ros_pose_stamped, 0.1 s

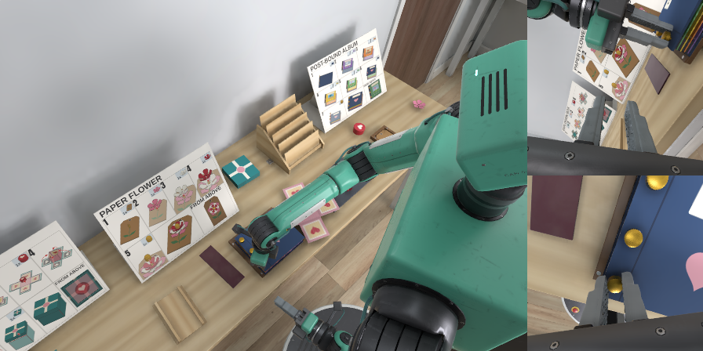R 434 -28 861, 0 -1 -100, 18 -98 1, 16. L 317 85 919, 99 -16 -3, -5 -14 -99, 23. Base. Camera 192 444 2068, 27 -52 -81, -88 -48 1
right_pose: {position: {x: 0.4339, y: -0.0276, z: 0.8613}, orientation: {x: 0.996, y: 0.092, z: 0.002, w: 0.005}}
right_gripper: {position: 0.0165}
left_pose: {position: {x: 0.3168, y: 0.0850, z: 0.9194}, orientation: {x: -0.505, y: 0.509, z: -0.563, w: 0.410}}
left_gripper: {position: 0.0235}
base: {forward: 0.0000, left: 0.0000, turn_left: 0.000}

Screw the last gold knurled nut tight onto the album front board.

right_pose: {position: {x: 0.4331, y: -0.0260, z: 0.8596}, orientation: {x: 0.986, y: -0.164, z: 0.002, w: 0.001}}
right_gripper: {position: 0.0000}
left_pose: {position: {x: 0.3170, y: 0.0853, z: 0.9193}, orientation: {x: -0.505, y: 0.509, z: -0.563, w: 0.410}}
base: {forward: 0.0000, left: 0.0001, turn_left: 0.000}
